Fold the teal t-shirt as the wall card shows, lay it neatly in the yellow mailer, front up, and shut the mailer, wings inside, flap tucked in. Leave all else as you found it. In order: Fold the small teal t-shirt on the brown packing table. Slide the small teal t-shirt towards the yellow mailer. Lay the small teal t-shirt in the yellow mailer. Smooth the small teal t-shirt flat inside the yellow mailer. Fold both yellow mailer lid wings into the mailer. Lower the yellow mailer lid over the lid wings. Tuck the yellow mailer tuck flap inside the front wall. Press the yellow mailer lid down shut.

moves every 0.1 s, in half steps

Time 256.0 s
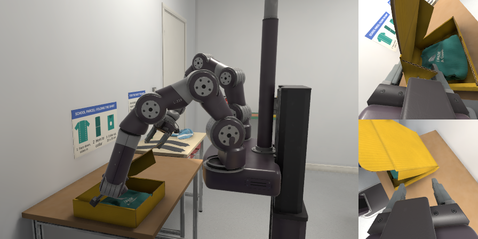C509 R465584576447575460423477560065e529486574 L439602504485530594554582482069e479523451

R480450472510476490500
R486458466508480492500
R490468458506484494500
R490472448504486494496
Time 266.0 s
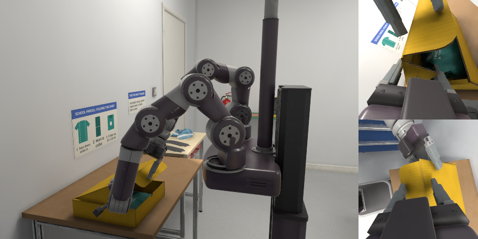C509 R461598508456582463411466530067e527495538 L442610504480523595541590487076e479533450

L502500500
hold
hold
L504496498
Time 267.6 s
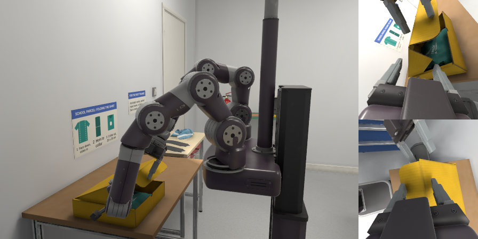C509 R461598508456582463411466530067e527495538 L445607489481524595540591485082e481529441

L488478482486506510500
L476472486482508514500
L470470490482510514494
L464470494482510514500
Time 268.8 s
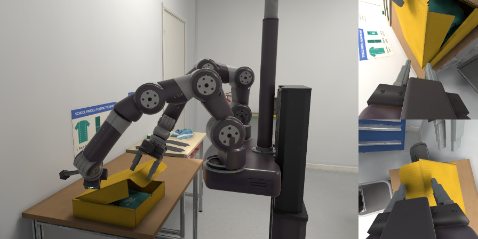C509 R461598508456582463411466531067e527495538 L422600495486560579499580440040e479516450

L464500552474510520493
L464500554474510520500
L466500552474510522493
L468502550476510520500
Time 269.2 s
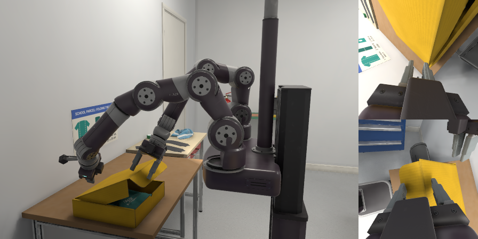C509 R461598508456582463411466531067e527495538 L414600506483572568482565426026e477515460

L466506550480510516493
L466512550482508514500
L466518552484506514494
L468526554484506514500
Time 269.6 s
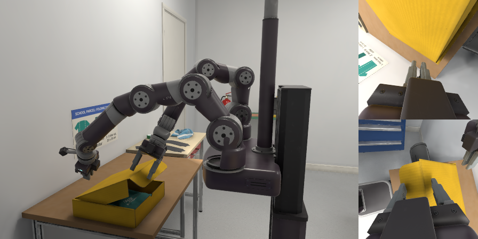C509 R461598508456582463411466531067e527495538 L406604517480578559470552420013e474518469

L467532556484508514496
L470536554484508514500
L472538548484506514500
L476538542484506514497
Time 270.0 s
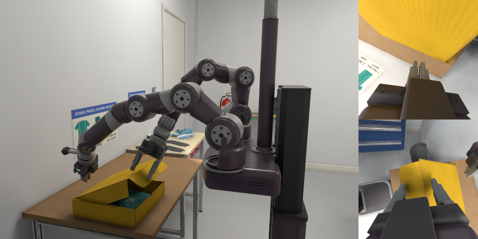C509 R461598508456582463411466531067e527495538 L399612528476583550461539417000e469526478

L482536536484506514500
L488534528488506512500
L492534520
L494532514498500502500
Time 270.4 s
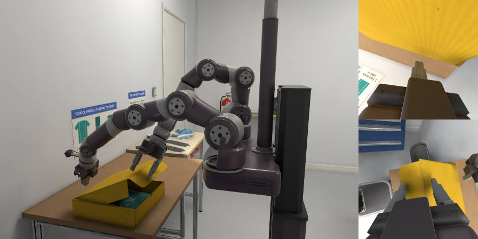C509 R461598508456582463411466531067e527495538 L396620534472585545455530416000e467534484

L498528510
L500524508
L500520508
L502516506
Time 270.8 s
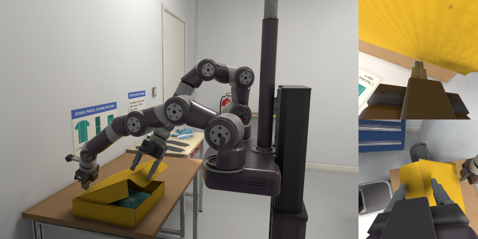C509 R461598508456582463411466531067e527495538 L395625536472585545456530416000e466540485

L502512504
L502510502
L502506502
L502504502
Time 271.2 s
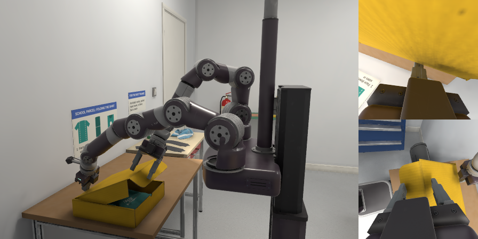C509 R461598508456582463411466531067e527495538 L396627537472585545456530415000e466543486

L502502502
hold
L502500500
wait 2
R502500500500498502500
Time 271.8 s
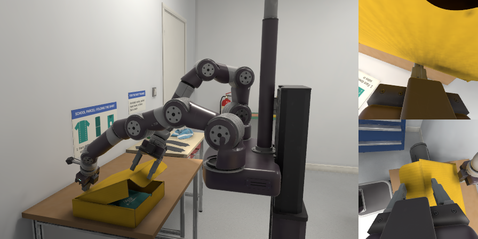C509 R461598508456582463411466531067e527495538 L395628537472585545456530415000e466544486

R502500500498498502497
R500500500
R498502500
R498504502
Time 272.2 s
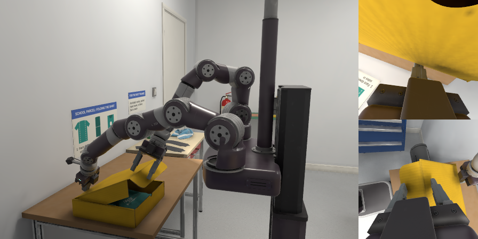C509 R461598508456581462411466530064e527495538 L395628537472585545456530415000e466544486

R496506502
R496508502502500502500
R496508502502500502497
R496508502
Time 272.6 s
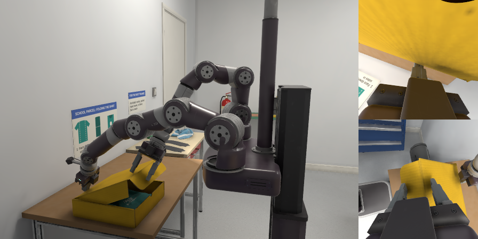C509 R460600509456581462411465530062e526497538 L395628537472585545456530415000e466544486

R494508502502500504500
R494508502
R494508502502500504500
R496510502
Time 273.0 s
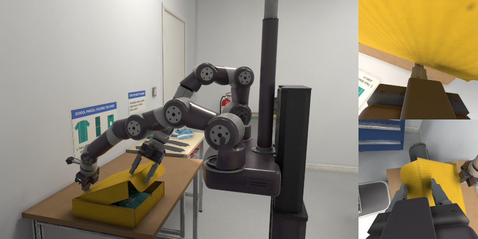C509 R459602509454581462412464529062e526499538 L395628537472585545456530415000e466544486

R494510502500500504496
R494510502502500506500
R494510502
R494510502502500506500
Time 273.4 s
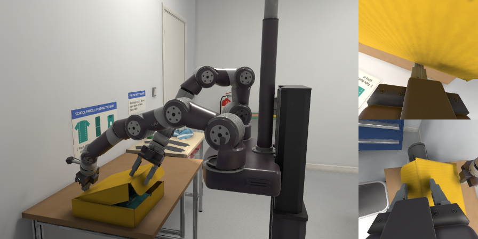C509 R458604509453580463412461529059e526502538 L395628537471585545456530415000e466544486

R494510502502502506500
R494510502502502506500
R494510502502500506497
R494510502502500506506e502516500
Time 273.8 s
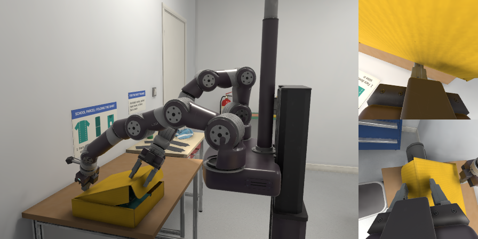C509 R458606509450578463414458529057e528506538 L395628537471585545456530415000e466544486

R494510502502500506500e498512500
R494508502504500506500
R496506502502500506500
R496504502
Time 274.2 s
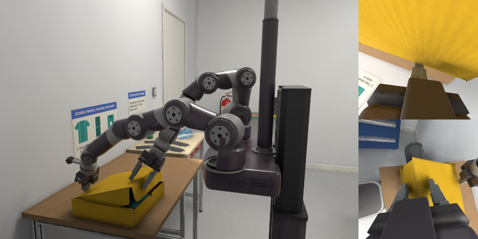C509 R457609509447577464415455528055e528508538 L395628537471585545456530415000e466544486

R496502502502502504500e498506498
hold
hold
hold
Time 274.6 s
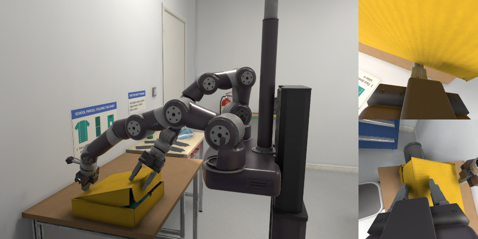C509 R457609510447577465416454528055e528509538 L395628537471585545456530415000e466544486

R494500502
R492500502
R490500504502500504500
R490500504e494506498
